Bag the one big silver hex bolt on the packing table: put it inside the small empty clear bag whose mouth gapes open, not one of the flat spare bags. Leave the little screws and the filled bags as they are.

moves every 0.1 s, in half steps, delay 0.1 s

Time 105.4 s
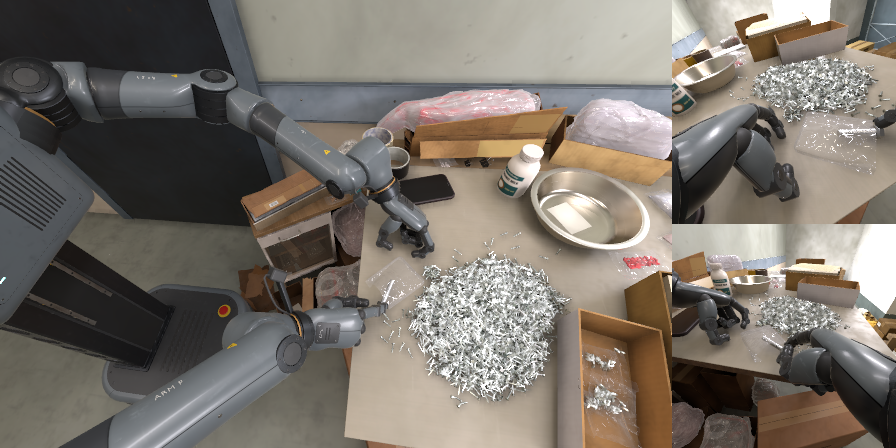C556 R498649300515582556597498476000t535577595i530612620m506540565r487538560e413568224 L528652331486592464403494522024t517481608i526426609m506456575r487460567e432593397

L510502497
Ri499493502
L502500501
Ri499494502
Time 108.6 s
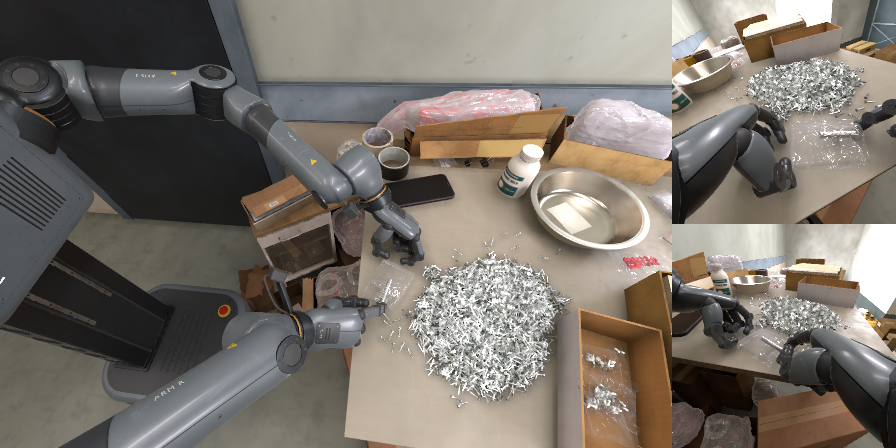C556 R497649300515582556597498476000t535577595i529609621m506540565r487538560e413567224 L523651326487593464402494520010t518473608i526435609m506456575r487460567e431592399

hold
hold
Ri500496502
hold
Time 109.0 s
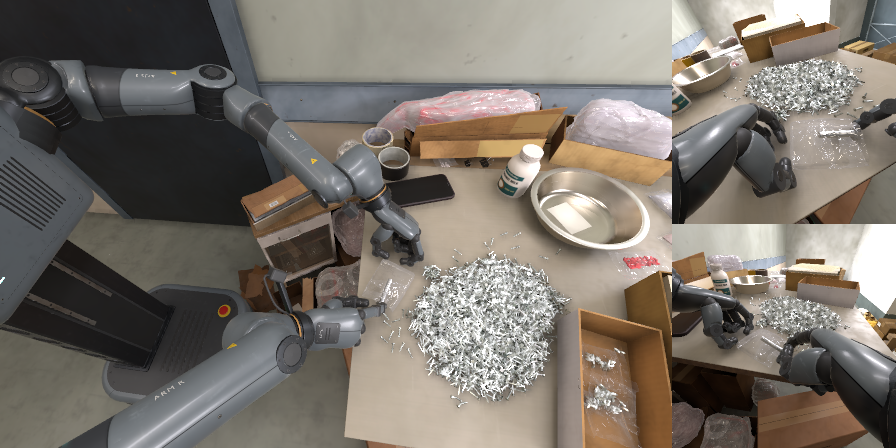C556 R497649300515582556597498476000t535577595i529609621m506540565r487538560e413567224 L523651326487592464402494521010t518473608i526435609m506456575r487460567e431592399

L503502499
hold
hold
Ri500496501
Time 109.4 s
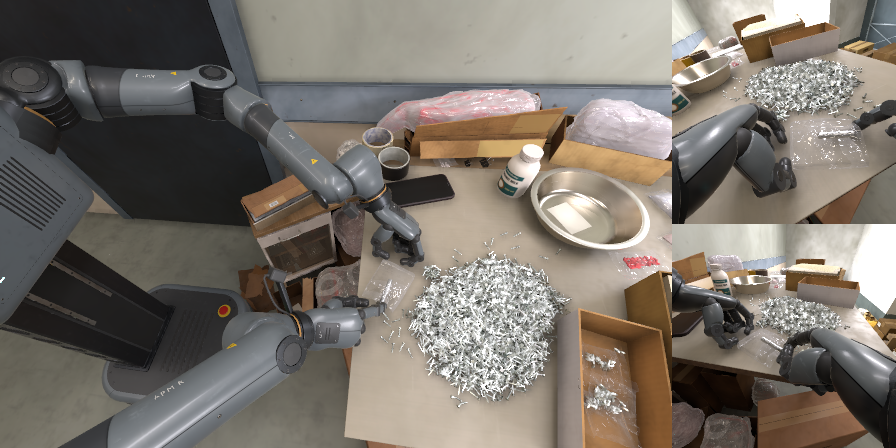C556 R497649300515582556597498476000t535577595i529610621m506540565r487538560e413567224 L523651326487592464402494521010t518473608i526435609m506456575r487460567e431592399

L500502500
hold
Ri500497501
hold
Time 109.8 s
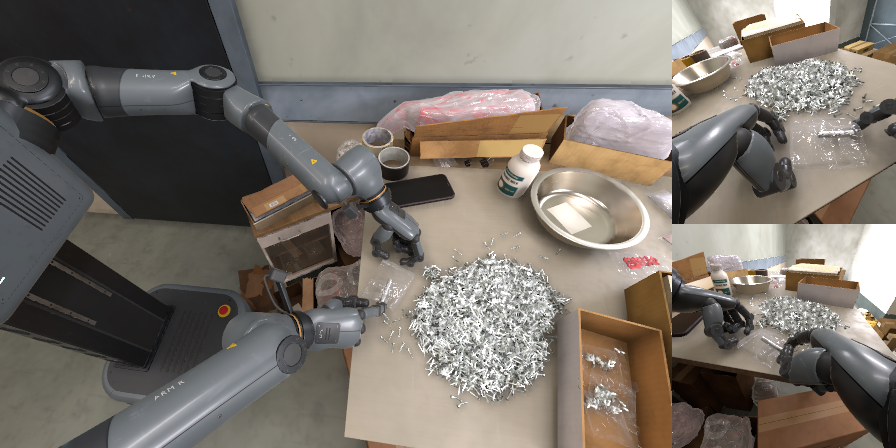C556 R497649300515582556597498476000t535577595i529610620m506540565r487538560e413567224 L523651326487592464402494520010t518473608i526435609m506456575r487460567e431592399

hold
L502502501
L503502503500506500500
L502502505500510500500
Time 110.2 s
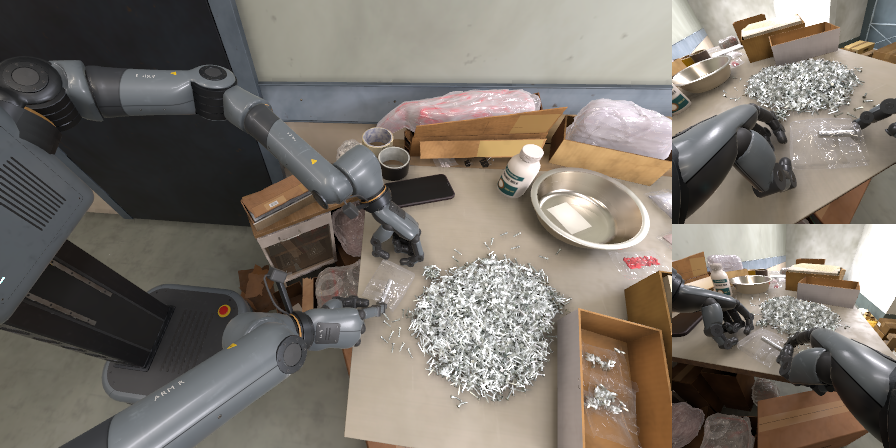C556 R497649300515582556597498476000t535577595i530610620m506540565r487538560e413567224 L523652326486592465403494522010t518473608i526435609m506456575r487460567e431592399

L501500509500512500500
L501500509500512500500
L502500505500508500500
hold
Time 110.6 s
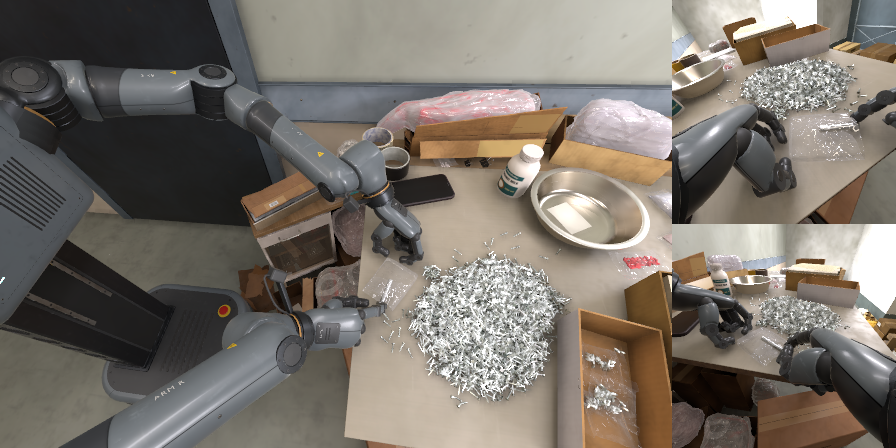C556 R497649300515582556597498476000t535577595i530610620m506540565r487538560e413567224 L523651328484593466405494529010t518473608i526435609m506456575r487460567e432592398

Ri500496502
hold
hold
hold
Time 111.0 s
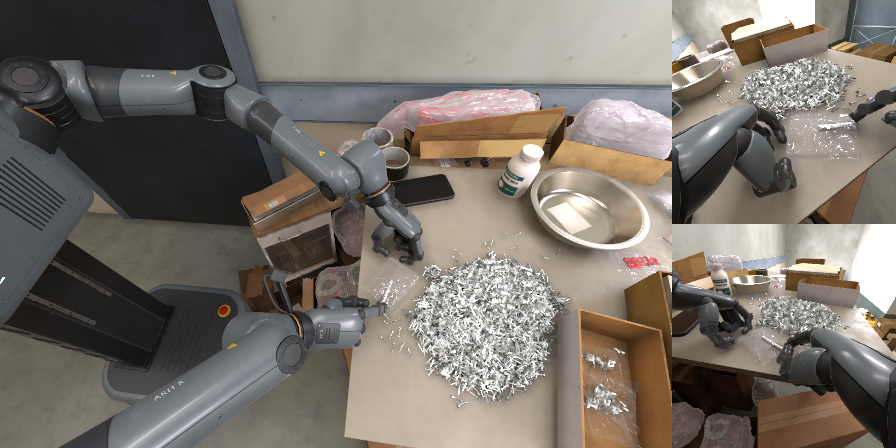C556 R497649300515582556597498476000t535577595i530611620m506540565r487538560e413567224 L523651328484592466405494530010t518473608i526435609m506456575r487460567e432592398

L502502507500498500500
L506502513500496500500
L510502518500494500500
L515502518500490500500
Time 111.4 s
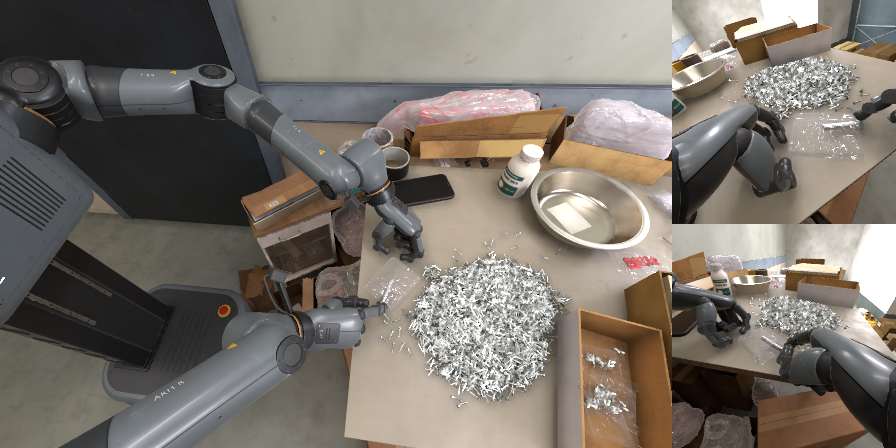C556 R497649300515582556597498476000t535577595i530611621m506540565r487538560e413567224 L524652329484593465404494528010t518473608i526435609m506456575r487460567e431592399

L520502515500486500500
Ri499495502 L521500512500484500500
L523500502500482500500
L522502491500480500500
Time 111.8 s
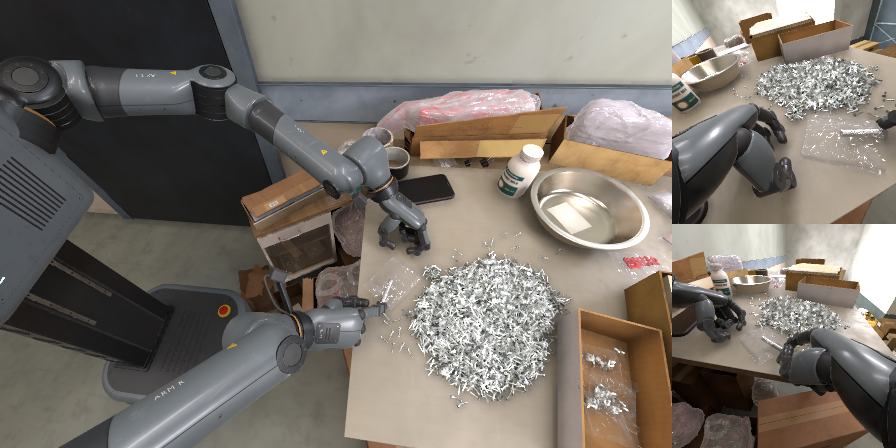C556 R498649300515582556597498476000t535577595i530611621m506540565r487538560e413567224 L529651332489592464401494516010t518473608i526435609m506456575r487460567e432592398

L522502485500478500500e510496478
L520500484500480500500
L516500484500486500500
L509504486502490501500
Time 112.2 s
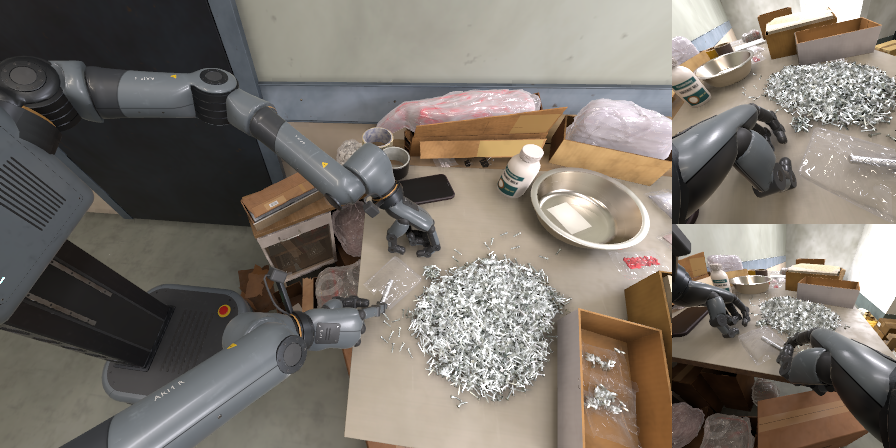C556 R498649300515582556597498476000t535577595i530611621m506540565r487538560e413567224 L533651329493592462400494503010t518473608i526435609m506456575r487460567e433592394

hold
L503500497500498500500
hold
hold
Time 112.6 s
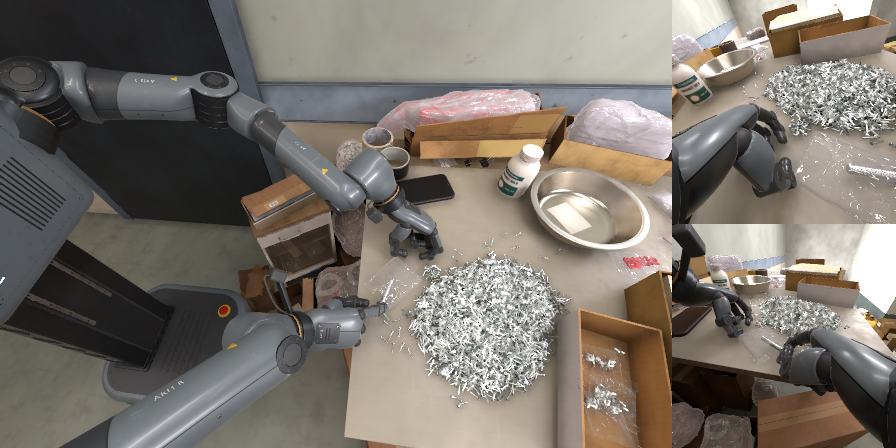C556 R498649300515582556597498476000t535577595i530611621m506540565r487538560e413567224 L533652328494593463400494500010t518473608i526435609m506456575r487460567e434592391

hold
L505502498500492500500
Ri499495501 L508502494500484500500
L505502491500480500500
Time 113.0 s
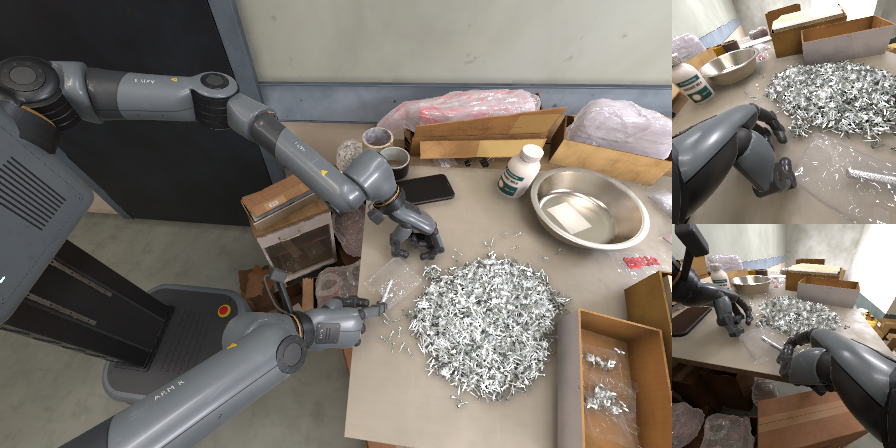C556 R498649300515582556597498476000t535577595i530610621m506540565r487538560e413567224 L534652327496593462400494494010t518473608i526435609m506456575r487460567e434593390

Ri499495501 L501502490500482500500
L494502492500496500500
Ri499495502 L489502496500512500500
Ri499494502 L485500501500522500500
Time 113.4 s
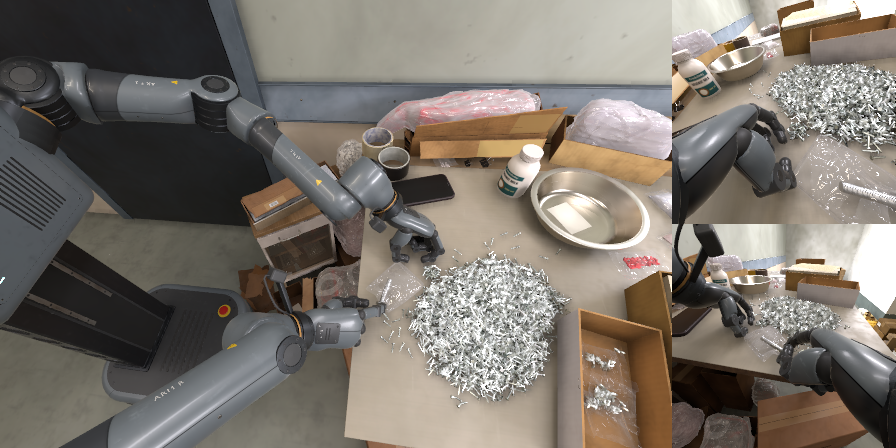C556 R497649300515582556597498476000t535577595i529609620m506540565r487538560e413567224 L534652326499593462401494489010t518473608i526435609m506456575r487460567e434593390

Ri499495502 L482500502500528500500
L482502502500532500500
Ri500498501 L483502500500532500500
Ri500497501 L485502499499528502500
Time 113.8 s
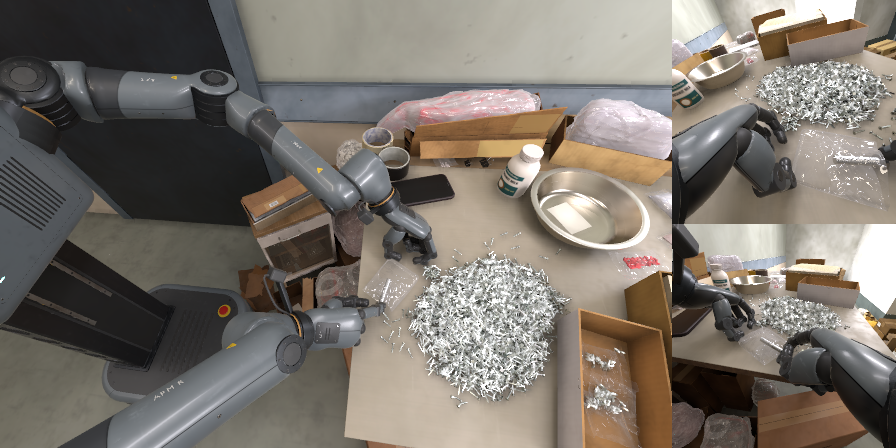C556 R497649300515582556597498476000t535577595i529608621m506540565r487538560e413567224 L529651326490593464401494513010t518473608i526435609m506456575r487460567e433592394

L488502498499524502500
Ri500498501 L491502497500520500500
L492502497500516500500
L496502501
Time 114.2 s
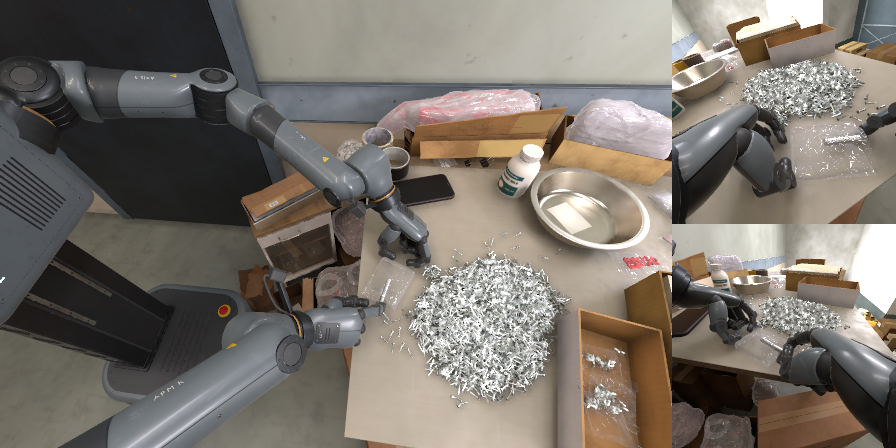C556 R497649300515582556597498476000t535577595i529609621m506540565r487538560e413567224 L526652325485593465404494527010t518473608i526435609m506456575r487460567e433592394

Ri500498501 L498500499
hold
hold
hold
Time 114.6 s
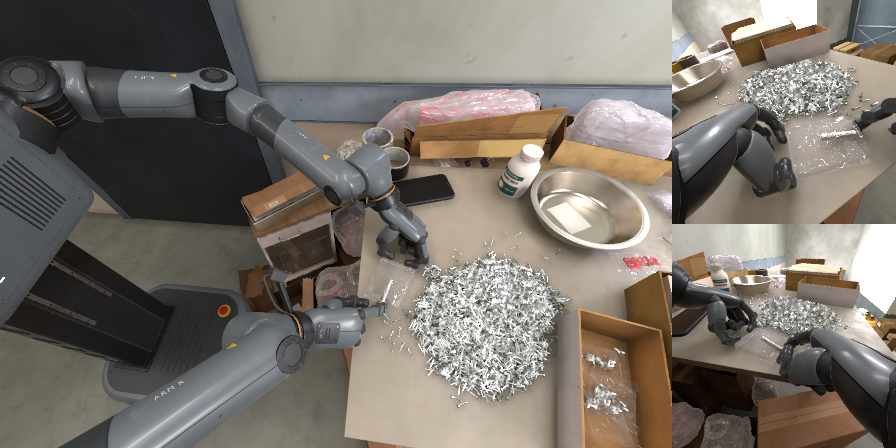C556 R497649300515582556597498476000t535577595i530611620m506540565r487538560e413568224 L526651325484593466404494529010t518473608i526435609m506456575r487460567e433592395

hold
hold
L501502498
hold
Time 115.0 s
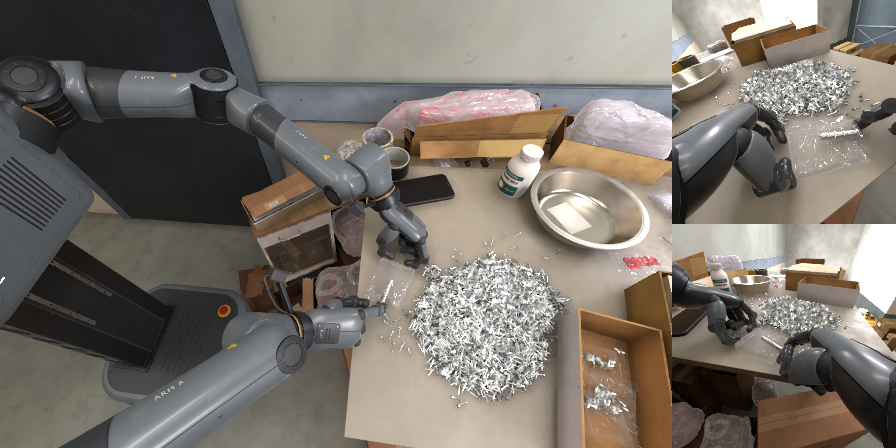C556 R497649300515582556597498476000t535577595i530611620m506540565r487538560e413567224 L526651325484593466404494529010t518473608i526435609m506456575r487460567e433592395

Ri500496502 L499502497
L499502496
Ri499495502
hold
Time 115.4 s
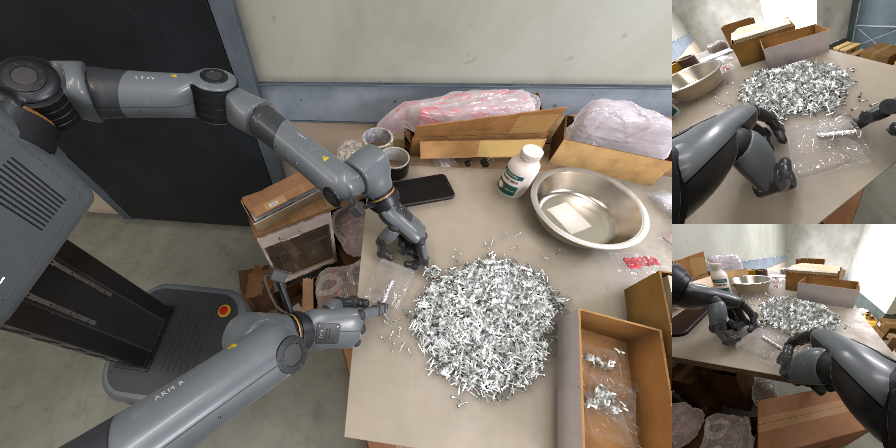C556 R498649300515582556597498476000t535577595i530612620m506540565r487538560e413567224 L525652325484593466404494529010t518473608i526435609m506456575r487460567e433592394

Ri499494502
hold
hold
Ri499494501
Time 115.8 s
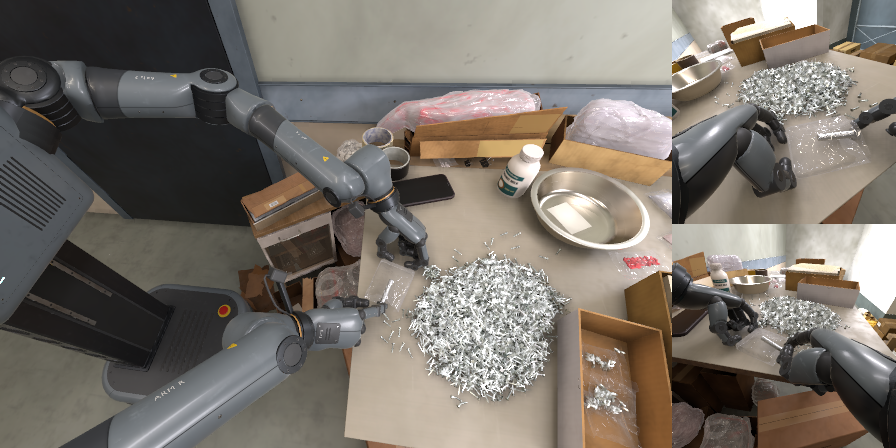C556 R498649300515582556597498476000t535577595i530611621m506540565r487538560e413567224 L525652325484593466404494529010t518473608i526435609m506456575r487460567e433592394

hold
hold
hold
Ri500497502
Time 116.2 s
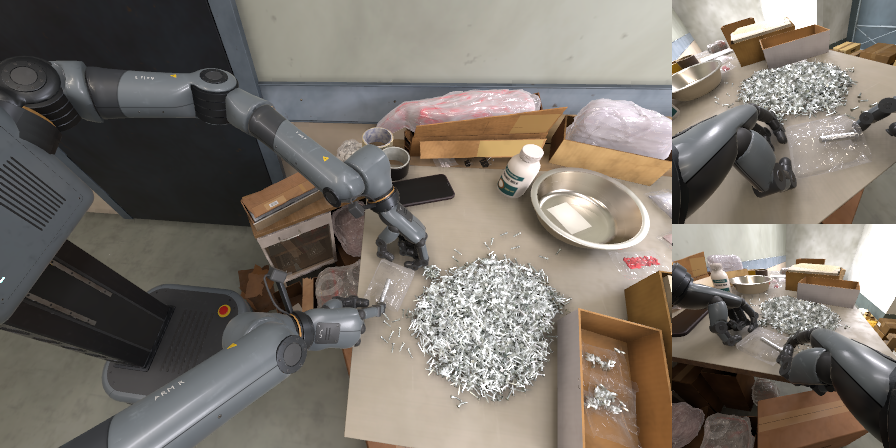C556 R497649300515582556597498476000t535577595i529608620m506540565r487538560e413567224 L525652325484593466404494529010t518473608i526435609m506456575r487460567e433592394

hold
hold
hold
R496510499i500497501
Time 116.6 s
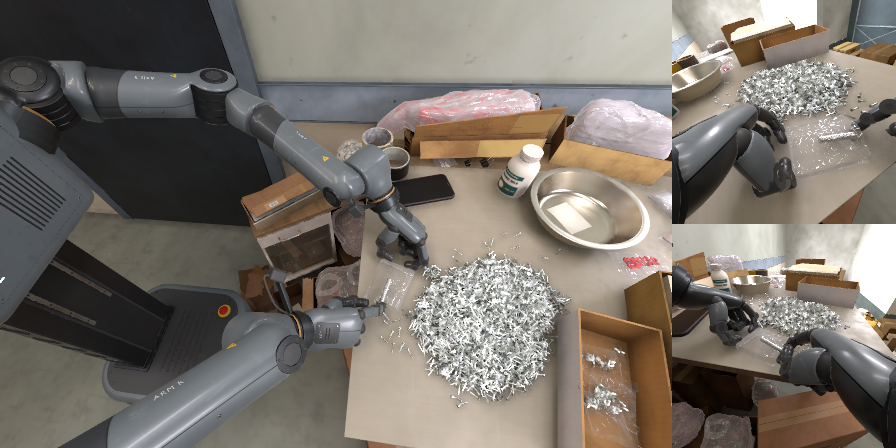C556 R497649300515582556597498476000t535577595i529609621m506540565r487538560e413567224 L525652325484593466404494529010t518473608i526435609m506456575r487460567e433592394

hold
hold
hold
Ri500498501
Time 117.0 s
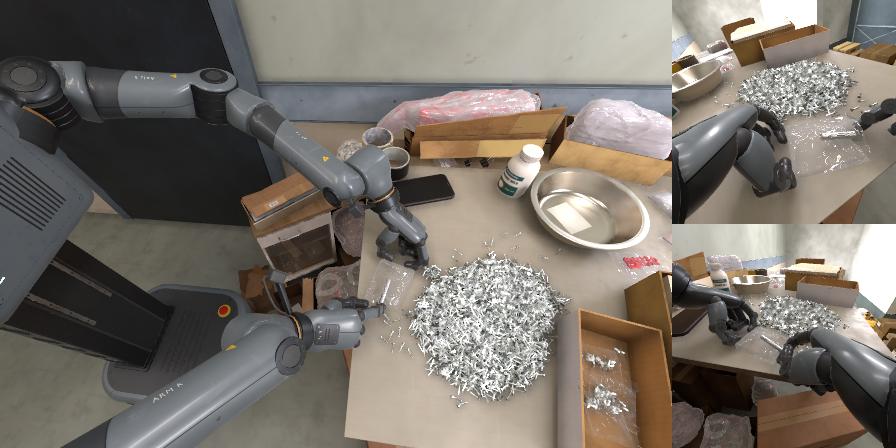C556 R497649299515582556597498476000t535577595i529609621m506540565r487538560e413567224 L525652325484593466404494529010t518473608i526435609m506456575r487460567e433592394

hold
R499508504
R499504504
R499502504
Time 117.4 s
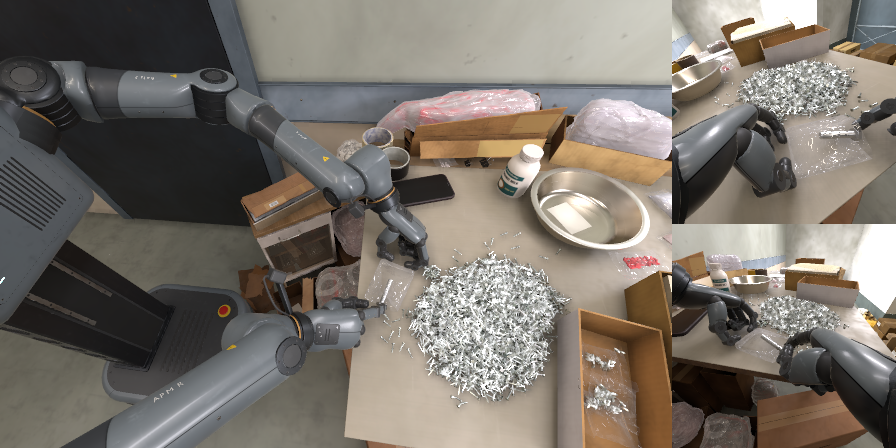C556 R497649299515582556597499476000t535577595i530610621m506540565r487538560e413567224 L525652325484593466404494529010t518473608i526435609m506456575r487460567e433592394

R499498504
R499496504
R499496502
R498494499i500499500
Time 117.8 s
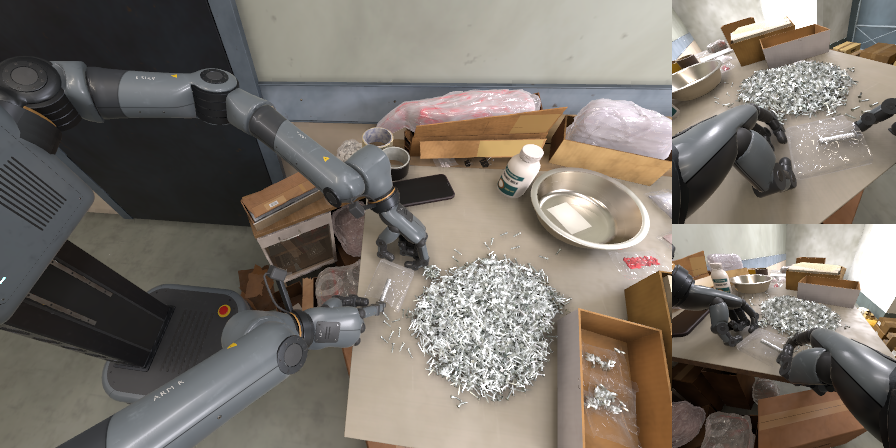C556 R497648300514582556597500476000t535577595i529608621m506540565r487538560e413566224 L526652325484592466404494529010t518473608i526435609m506456575r487460567e433592394

R498492499i500501499
R494494498i500503499
R492498497
R493500495
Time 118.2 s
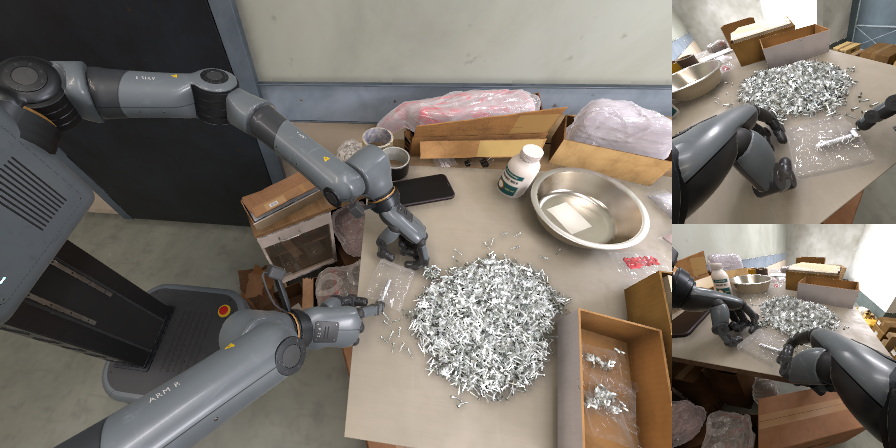C556 R496647300514582556597500476000t535577595i529610621m506540565r487538560e413565223 L526652325484592466404494529010t518473608i526435609m506456575r487460567e433592394

R495500496
R497500497
R498500499
hold
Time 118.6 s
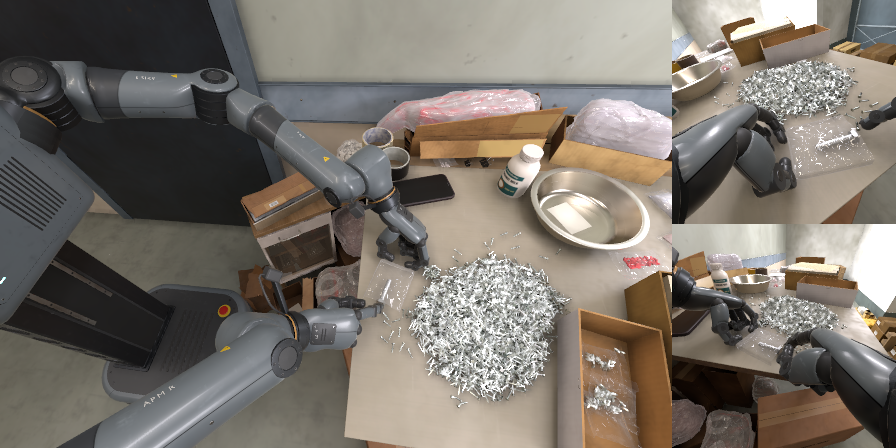C556 R496647299514582556597500476000t535577595i530610621m506540565r487538560e412565222 L526652325484592466404494529010t518473608i526435609m506456575r487460567e433592394

hold
R497506501
R497510501
R497514501
R499514502
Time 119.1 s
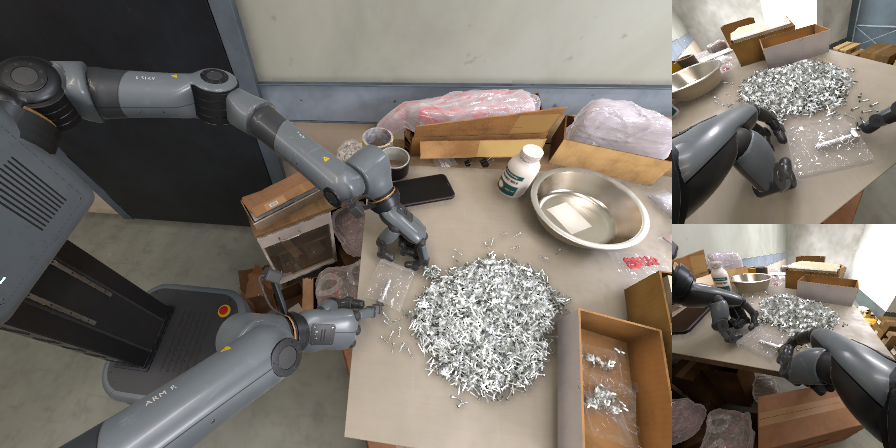C556 R495649299513582556597500476000t535577595i530610621m506540565r487538560e412566222 L526652325484592466404494529010t518473608i526435609m506456575r487460567e433592394

R499512502
R501510503
R502506505
R502502507
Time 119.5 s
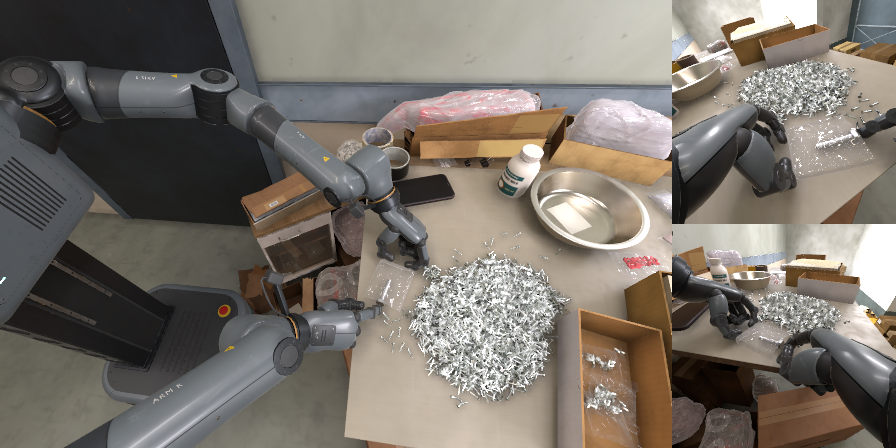C556 R495652300513582556597500476000t535577595i530610621m506540565r487538560e413568223 L526652325484592466404494529010t518473608i526435609m506456575r487460567e433592394

R504500508
R504500508
R502500507
R502500505
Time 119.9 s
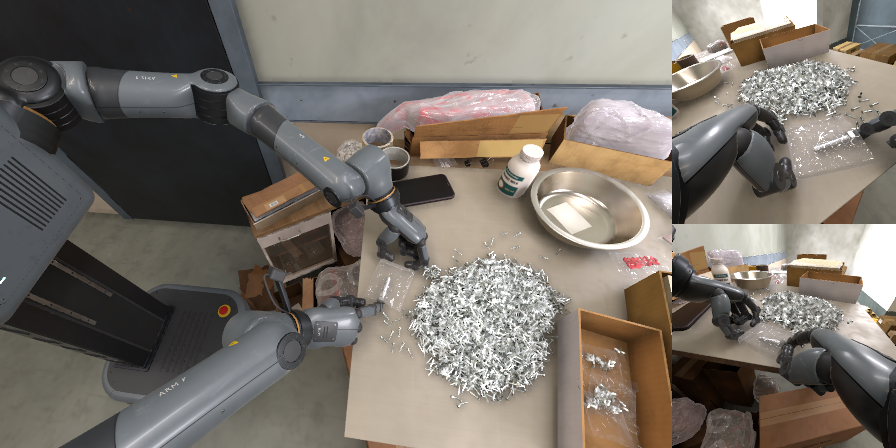C556 R496652301513582556597500476000t535577595i530610621m506540565r487538560e413569224 L526652325484592466404494529010t518473608i526435609m506456575r487460567e433592394

hold
hold
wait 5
R499498502
R501500504
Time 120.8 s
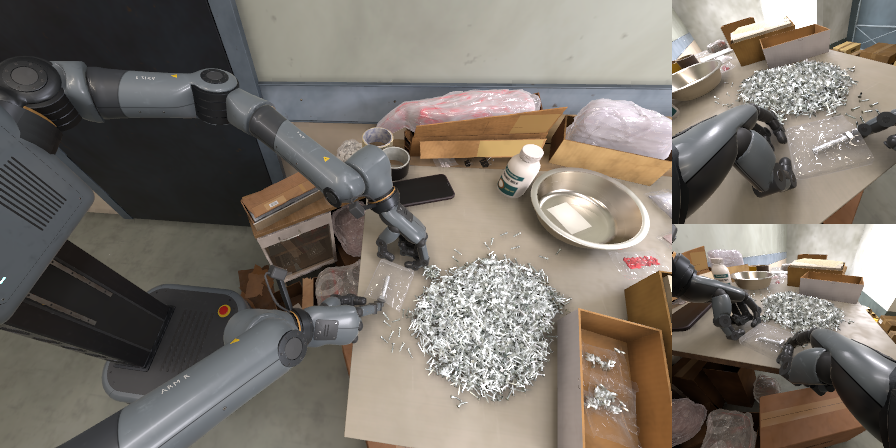C556 R496652302513582556597500476000t535577595i530610621m506540565r487538560e414569225 L526652325484592466404494529010t518473608i526435609m506456575r487460567e433592394

R502500507
R502500507
hold
R499500502
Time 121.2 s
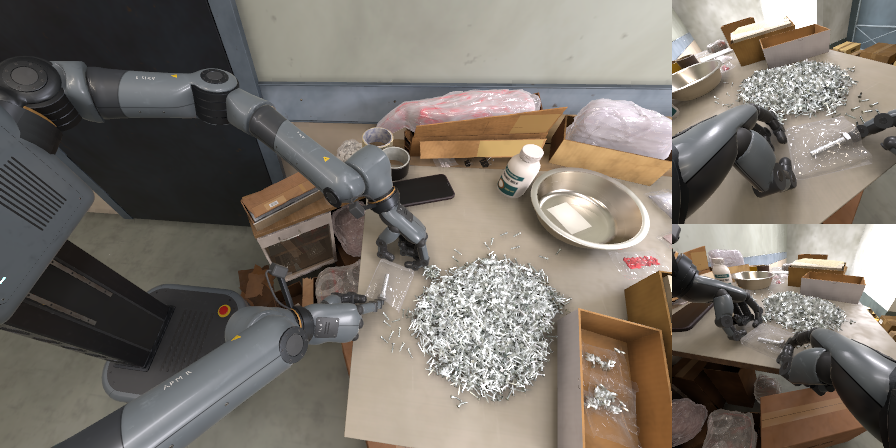C556 R497652303513582556597500476000t535577595i530610621m506540565r487538560e414569225 L526652325484592466404494529010t518473608i526435609m506456575r487460567e433592394

hold
hold
hold
hold
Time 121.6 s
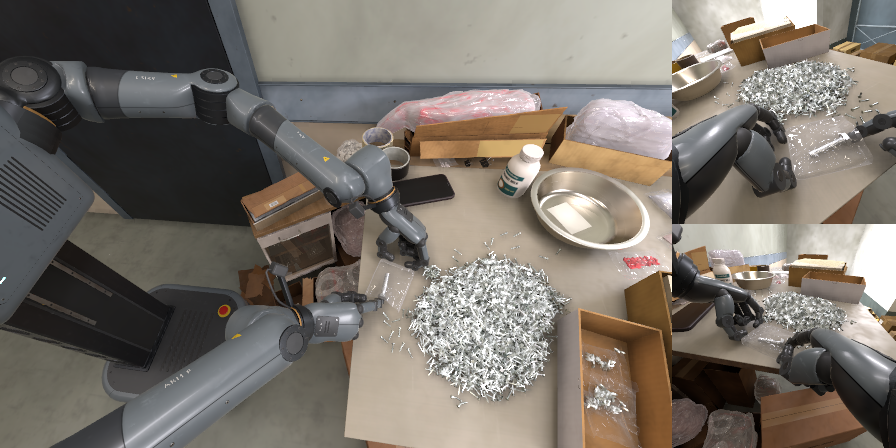C556 R496652303513582556597500476000t535577595i530610621m506540565r487538560e414569226 L526652325484592466404494529010t518473608i526435609m506456575r487460567e433592394

R499498497 L499496502t499503500i500497500
R498498495 L499492504t500508500i501491500
R495496490 L498484506t499513503i501486502
R492494487e494488492 L495476507t500515508i501484509e499482516
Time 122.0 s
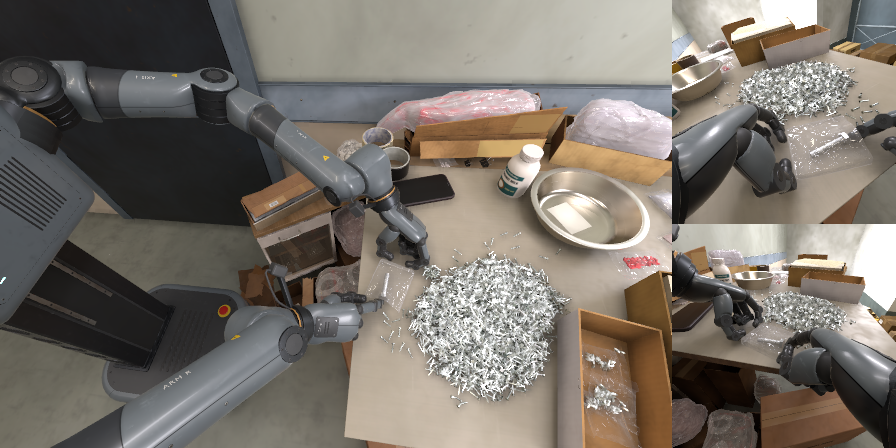C556 R496652302513582556597500476000t535577595i530610621m506540565r487538560e414569225 L525651325484592466404494529018t517478608i526429609m506456575r487460567e433591395

R489488483 L487464508t500516513i501486515
R486480480 L478452507t500513512
R479468474 L471442509t500508508i500498506
R470456470 L468436508t500503503i500497502
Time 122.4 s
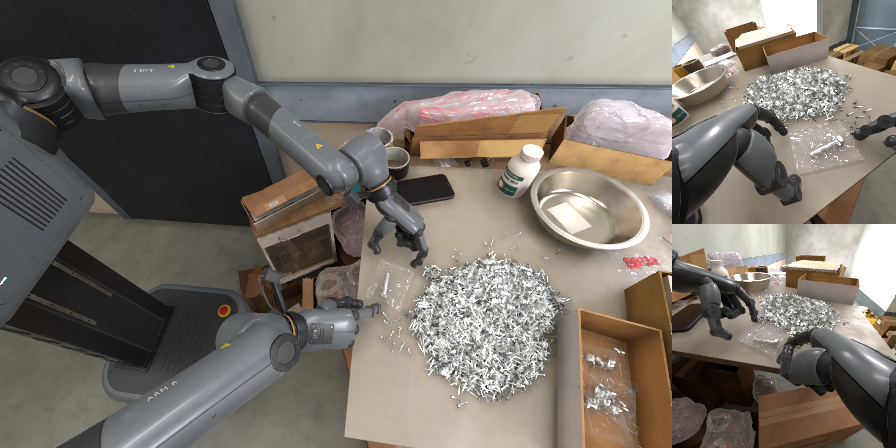C556 R494648298514582556597500476000t535577595i530610621m506540565r487538560e410565220 L522642327484593466404494528046t517496622i527412624m506456575r487460567e431586403

R463446466 L466436507
R461440465 L468440506
R463442468 L477456507
R466448471 L486472504
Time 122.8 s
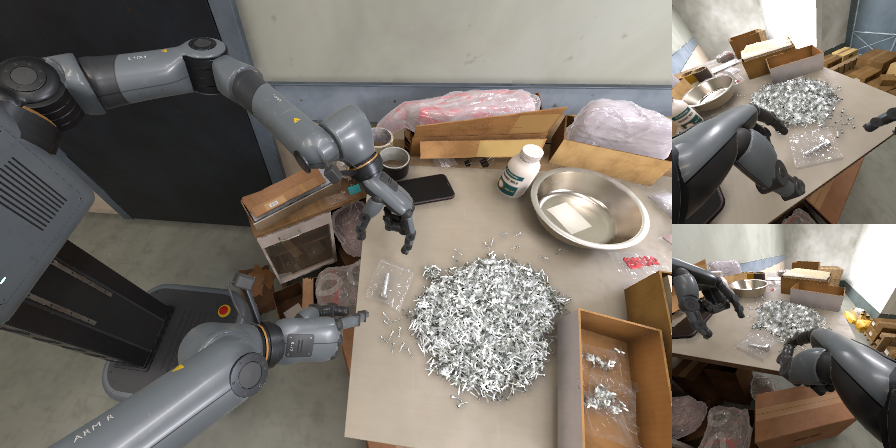C556 R487638292514582556597500476000t535577595i530610621m506540565r487538560e404558214 L516631328485593466404495528048t517498624i528409625m506456575r487460567e429582409

R476462479 L493488502
R486476487
hold
R498498499
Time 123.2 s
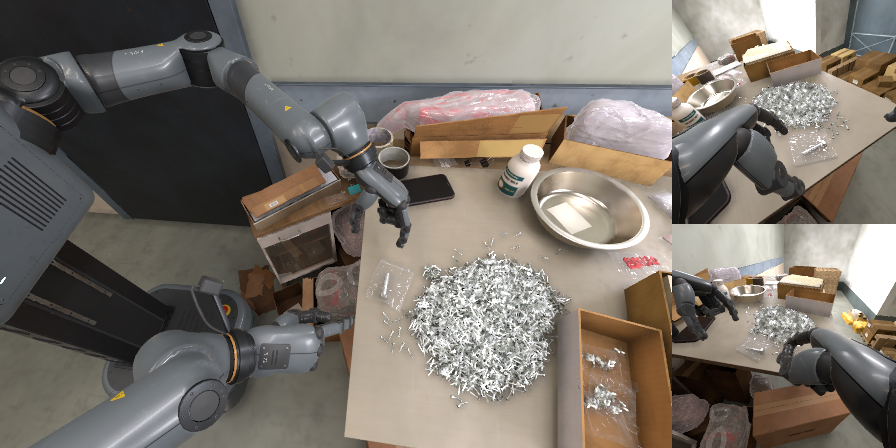C556 R481629287514582556597500476000t535577595i530610621m506540565r487538560e396552208 L514627329484593466404494529048t517498623i528409625m506456575r487460567e428580411

hold
hold
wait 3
L498498499
hold
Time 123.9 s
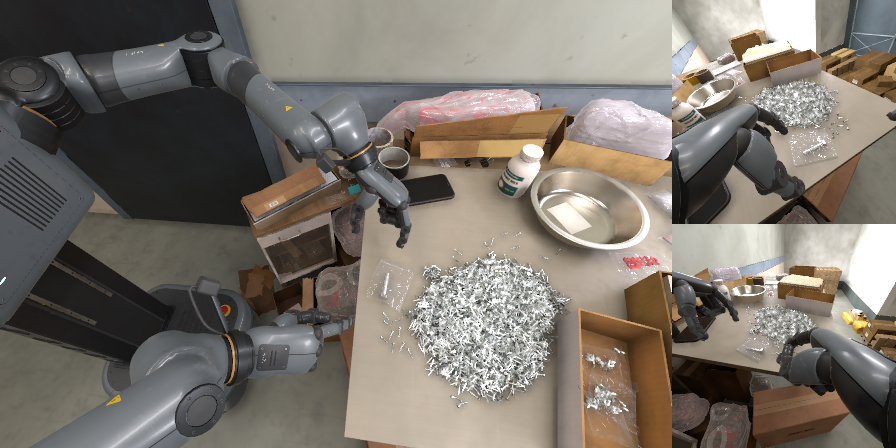C556 R481629287514582556597500476000t535577595i530610621m506540565r487538560e396552208 L514627329484593466404494529048t517498623i528409625m506456575r487460567e428580411

hold
hold
hold
hold
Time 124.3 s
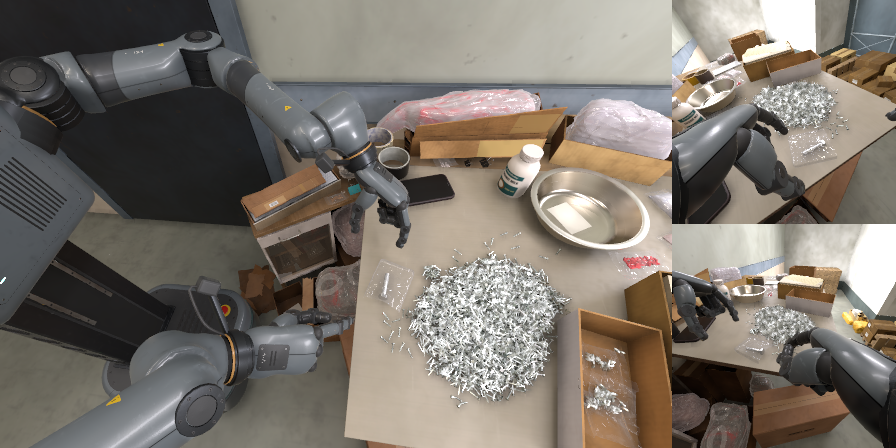C556 R481629287514582556597500476000t535577595i530610621m506540565r487538560e396552208 L514627329484593466404494529048t517498623i528409625m506456575r487460567e428580411

hold
hold
hold
hold
